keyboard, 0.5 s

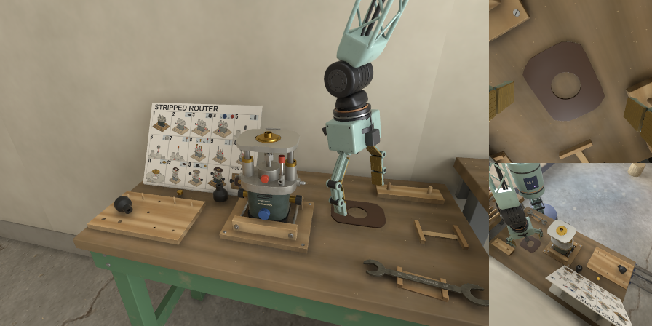R 302 463 664, 18 98 -9, 79 -9 61, 168. Base. Camera 1276, -3 45 89, 100 6 0

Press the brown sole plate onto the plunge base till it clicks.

> f1 w6 i7 e39 j5 x1
